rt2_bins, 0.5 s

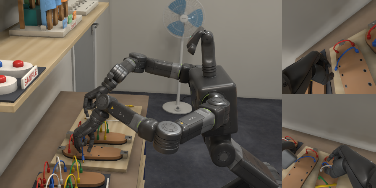R 588 83 151, 7 47 -88, 99 -15 0, 10, tips 15 29 125, 15 64 126, 7 44 74, -10 40 66, -22 39 60. L 606 273 77, -6 10 -99, -99 -14 5, 9, tips 15 -29 124, 15 -64 125, 6 -43 74, -10 -40 66, -22 -39 59. Base. Camera 469 1746 911, -6 -93 -37, -100 5 3

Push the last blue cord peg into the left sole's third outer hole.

0 128 128 128 128 128 128 228 128 128 128 128 128 128 128 128 128 128 128 128 128 128 128 130 125 119 133 127 129 230 128 128 128 128 128 128 128 128 128 128 128 128 128 128 128 128 128 128
